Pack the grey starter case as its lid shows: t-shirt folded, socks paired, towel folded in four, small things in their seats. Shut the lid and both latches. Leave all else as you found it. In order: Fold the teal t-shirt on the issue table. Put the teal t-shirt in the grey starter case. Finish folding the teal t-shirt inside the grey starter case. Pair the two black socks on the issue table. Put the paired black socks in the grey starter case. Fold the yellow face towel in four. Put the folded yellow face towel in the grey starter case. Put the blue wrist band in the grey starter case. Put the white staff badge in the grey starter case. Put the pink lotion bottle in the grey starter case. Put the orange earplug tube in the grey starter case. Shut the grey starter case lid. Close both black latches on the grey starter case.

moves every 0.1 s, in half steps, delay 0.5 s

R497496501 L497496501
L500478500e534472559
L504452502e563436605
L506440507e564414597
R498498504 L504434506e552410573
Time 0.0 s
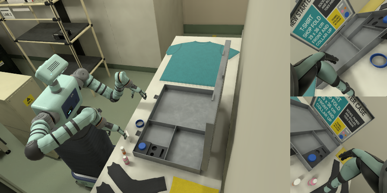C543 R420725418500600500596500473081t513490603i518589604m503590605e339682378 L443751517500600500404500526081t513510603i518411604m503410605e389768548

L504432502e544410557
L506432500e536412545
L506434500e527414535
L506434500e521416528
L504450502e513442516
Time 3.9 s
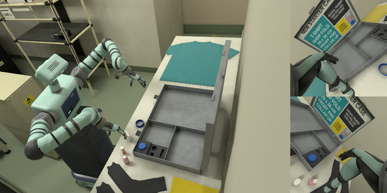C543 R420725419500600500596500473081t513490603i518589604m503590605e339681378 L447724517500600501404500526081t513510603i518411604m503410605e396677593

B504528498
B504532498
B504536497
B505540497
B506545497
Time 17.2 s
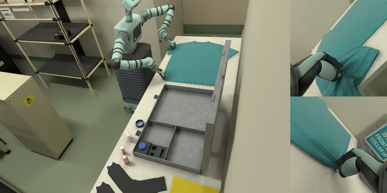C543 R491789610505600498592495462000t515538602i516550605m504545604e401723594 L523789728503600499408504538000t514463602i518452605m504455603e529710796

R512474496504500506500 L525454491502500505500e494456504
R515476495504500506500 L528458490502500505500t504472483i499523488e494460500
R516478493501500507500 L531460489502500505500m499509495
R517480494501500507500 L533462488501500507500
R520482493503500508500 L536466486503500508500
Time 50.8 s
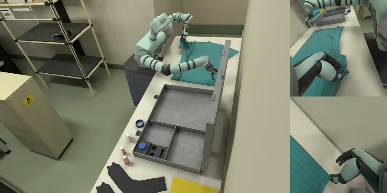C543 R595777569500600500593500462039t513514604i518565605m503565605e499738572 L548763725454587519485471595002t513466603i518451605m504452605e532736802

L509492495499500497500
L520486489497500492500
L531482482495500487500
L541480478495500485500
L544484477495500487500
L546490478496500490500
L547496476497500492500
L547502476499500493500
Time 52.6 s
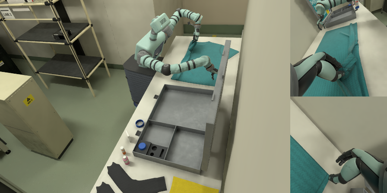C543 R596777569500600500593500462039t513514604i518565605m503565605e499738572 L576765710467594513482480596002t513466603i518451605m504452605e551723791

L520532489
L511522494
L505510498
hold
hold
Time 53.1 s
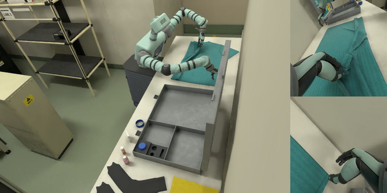C543 R596777569500600500593500462039t513514604i518565605m503565605e499738572 L587775705467594513482480596002t513466603i518451605m504452605e560720783

L496496498501500498500
hold
hold
hold
L497496501
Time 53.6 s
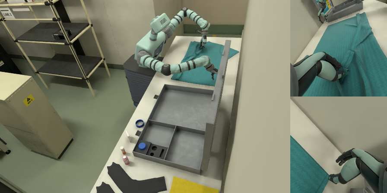C543 R596777569500600500593500462039t513514604i518565605m503565605e499738572 L591781703468594513481480596002t513466603i518451605m504452605e563719780

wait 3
R477490508
R456484517
R438478525502500501500
R425474530501500503500
R417474533502500505500
R417476535
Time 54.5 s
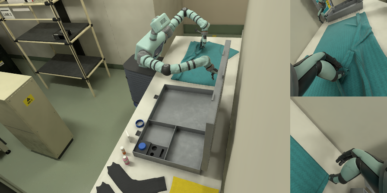C543 R596777569500600500593500462039t513514604i518565605m503565605e499738572 L591781703469594513481480596002t513466603i518451605m504452605e563719780

R417482535504500506500
R417486535504500506500
R417490535504500506500
R415494534503498508500
R416498537504496510500
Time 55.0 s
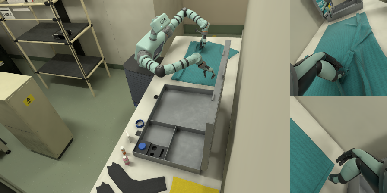C543 R579772576499600500592501462039t513514604i518565605m503565605e486733563 L591781703468594513481480596002t513466603i518451605m504452605e563719780

R416498537504496510500
R417498535504496510500
R417500535506494511500
R417500535508494512500
R419500534506494511500
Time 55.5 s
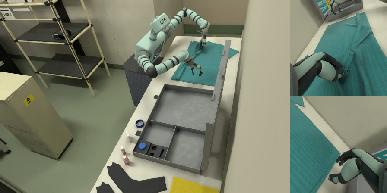C543 R556769586495600502593505462039t513514604i518565605m503565605e471729558 L591781703468594513481480596002t513466603i518451605m504452605e563719780

R437502528504494510500
R458500519505494509500
R477500510
R490498503501500503500
hold
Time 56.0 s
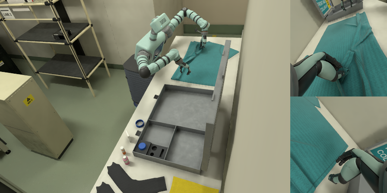C543 R536770595488599505593513467039t513514604i518565605m503565605e457725556 L591781703468594513481480596002t513466603i518451605m504452605e563719780

hold
hold
hold
R499498502
hold
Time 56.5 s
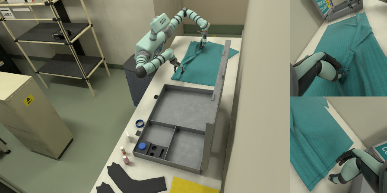C543 R524771600481598508594520471039t513514604i518565605m503565605e451724557 L591781703468594513481480596002t513466603i518451605m504452605e563719780

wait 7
R497498503499494497500t500501500i500499500m500499500
R494500504500486494500t500502500i500498500m500498500
R491504505501480492500t500506500i500497500
R491506505500474489500t500502500i500498500m500498500
R491512505499472487500t500505500i500497500m500498500
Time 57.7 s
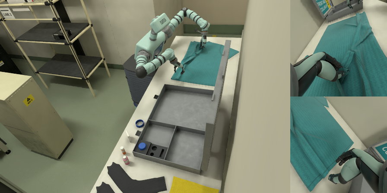C543 R524771601481598508593521471039t513514604i518565605m503565605e452724556 L591781703469594513481480596002t513466603i518451605m504452605e563719780

R491518507500474489500t501511498i500492499m500495499
R493528508500476489500t500501500i500499500m500499500
R493538506499480491500t500497500m500499500
R494542504500488496500e499534493
R495544502e505560489 Le502494494
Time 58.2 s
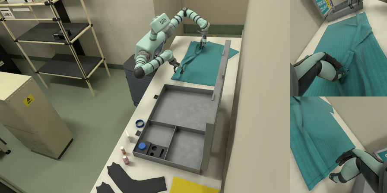C543 R523772602486599505598515485033t513517604i518562605m503563605e447725556 L591781703469594513481480596002t513466603i518451605m504452605e563719780

R497536501e507556492
R497522501e506536496
R497510503e505520498
R497502501e502512496
hold
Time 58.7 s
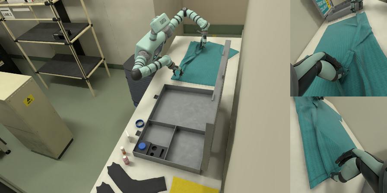C543 R522781603493600502600507505029t513519604i518560605m503560605e442730556 L591781703469594513481480596002t513465603i518451605m504452605e563720780

hold
hold
hold
hold
hold
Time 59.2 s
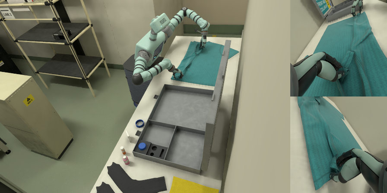C543 R521788603493600503600506505030t513518604i518561605m503560605e442738555 L591781703469594513481480596002t513465603i518451605m504452605e563719780

R499498502t500501500
R501498503t500507499i500496499m500498500
Rt501513497i499492498m500496499
R500498500t501515496i499490498m500495499
R500498500t501512497i500492498m500495499
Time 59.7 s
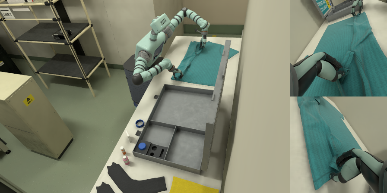C543 R521787603494600502600506505030t513518604i518561605m503560605e442738555 L591781703469594513481480596002t513465603i518451605m504452605e563719780

R502496501i500494499m500496499
R502496501t500504499m500497499
Rt500504500i500496500m500497500
R500498500t500504499m500497500
Rt500505499i500495499m500497500
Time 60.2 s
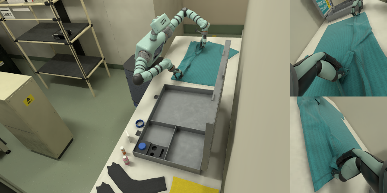C543 R522788603493600503600507505017t513527603i517555604m503558604e443739555 L591781703469594513481480596002t513465603i518451605m504452605e563719780

R502498501t500506498i500494498m500497499
Rm500497500
R500498500
R500498500t500506498i499494498
Rt500507498i499493498m500498500
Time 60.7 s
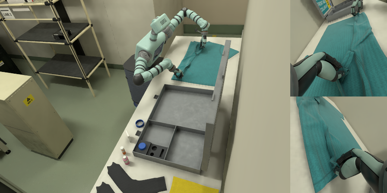C543 R523788603493600503600506505002t514536601i517549603m503552603e444739554 L591781703469594513481480596002t513465603i518451605m504452605e563719780

R499496502
Rt500508497m500498499
Ri500491497m500497499
R498496499 L497496501
R499490497501502503500 L495490502
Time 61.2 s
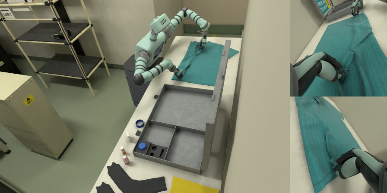C543 R523788603493600502600506505000t514536601i518548604m503548604e445740554 L591781703469594513481480596002t513465603i518451605m504452605e563719780

R499482497502506505500t501509497 L492484503
R499474493503508510500 L493480506
R499472487504512512500 L495478507
R500474478504516512500m501498499 L497480503
R499478476502516512500i499491497 L499484502
